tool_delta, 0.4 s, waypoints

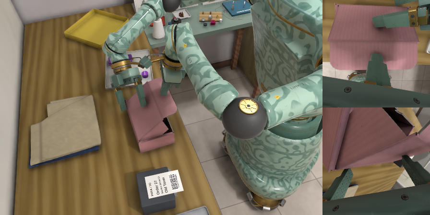R -140 731 623, 23 69 -69, 75 -58 -33, 95. L -29 665 621, -25 97 -2, -10 0 99, 0. Base. Camera 824, -4 77 64, 100 6 0

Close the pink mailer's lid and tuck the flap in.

R500500501500500500500 L479512474501524499500 B500500500
